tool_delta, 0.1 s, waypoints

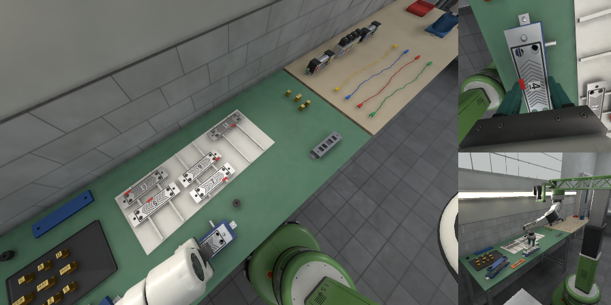R -83 548 -89, 0 100 0, -61 0 79, 53. Base. Head -37 66. Camera 1491, 0 91 41, 100 0 0

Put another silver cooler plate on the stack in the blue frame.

R500500511500500500491 B500500500 E499498
